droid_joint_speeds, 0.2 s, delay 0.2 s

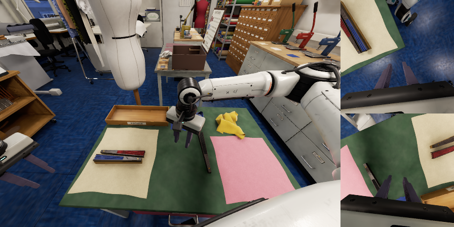R joints 93 42 -98 115 -91 83 -59, 402 -157 865, 1 0 -100, 75 66 0, 41. L joints 100 72 -105 111 -89 83 93, 411 357 871, 1 0 -100, -81 59 -1, 39. Torso joints 324. Base. Head -17 43. Camera 149 -25 1298, 70 -22 -68, -30 -95 0

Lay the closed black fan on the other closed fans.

[-0.02, 0.43, 0.00, 0.10, 0.00, -0.02, -0.83, 0.68, -0.03, -0.02, 0.02, -0.05, 0.05, 0.01, 0.24, 0.70, 0.000, 0.000, 0.000, 0.00, 0.00, 0.00]
